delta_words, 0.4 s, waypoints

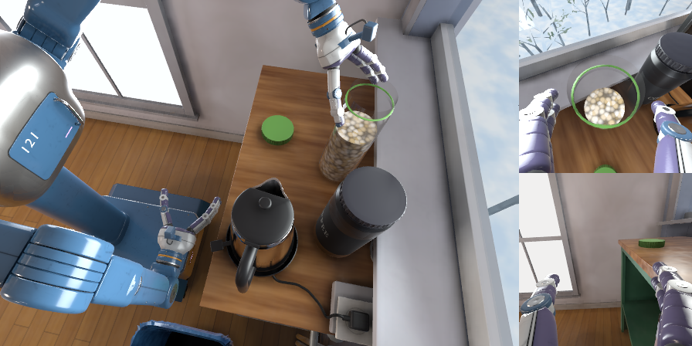R -186 709 283, 19 3 98, 98 0 -19, 126, tips 0 -76 146, 12 74 146, -12 74 147. L 206 441 400, 53 71 -45, -66 1 -76, 126, tips 0 75 145, 12 -74 147, -12 -74 147. Camera 722, 0 89 45, 100 0 0

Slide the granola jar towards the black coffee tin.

R left 1 tipaway 0t500500500i500500500m500500500 L left 39 up 48 away 32 tipleft 1t500500500i500500500m500500500
